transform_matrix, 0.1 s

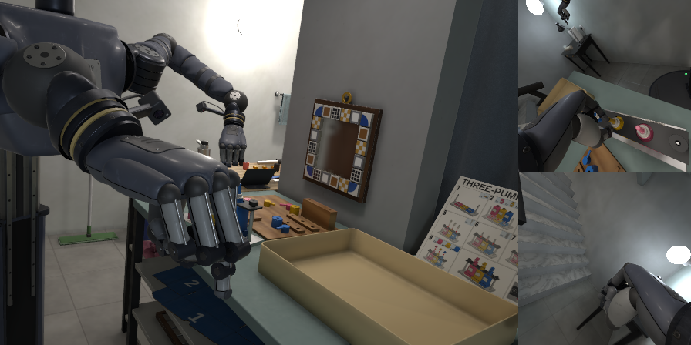R 688 -332 295, 43 1 -90, 90 -1 43, 0, tips 21 44 80, 18 47 124, 6 44 75, -10 40 66, -22 39 60. L 226 421 179, 0 -1 -100, -53 85 0, 0, tips 16 -36 123, 16 -58 124, 7 -44 73, -10 -40 65, -21 -39 58. Base. Camera 839 -593 456, -43 88 -22, 88 46 12
right matrix: 0.001 0.903 0.429 0.688 1.000 -0.006 0.009 -0.332 0.011 0.429 -0.903 0.295; gripper: 0.000; thumb: 0.021 0.044 0.080; index: 0.018 0.047 0.124; middle: 0.006 0.044 0.075; ring: -0.010 0.040 0.066; little: -0.022 0.039 0.060
left matrix: -0.851 -0.526 0.000 0.226 -0.526 0.851 -0.005 0.421 0.003 -0.005 -1.000 0.179; gripper: 0.000; thumb: 0.016 -0.036 0.123; index: 0.016 -0.058 0.124; middle: 0.007 -0.044 0.073; ring: -0.010 -0.040 0.065; little: -0.021 -0.039 0.058
base: 0.000 0.000 0.000

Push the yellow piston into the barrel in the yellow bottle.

right matrix: 0.001 0.903 0.429 0.688 1.000 -0.006 0.009 -0.332 0.010 0.429 -0.903 0.296; index: 0.018 0.048 0.125; little: -0.023 0.038 0.060
left matrix: -0.851 -0.525 -0.001 0.225 -0.525 0.851 -0.002 0.423 0.002 -0.001 -1.000 0.196; gripper: 0.008; thumb: 0.015 -0.030 0.124; index: 0.015 -0.065 0.126; middle: 0.007 -0.043 0.074; ring: -0.010 -0.040 0.066; little: -0.021 -0.039 0.060
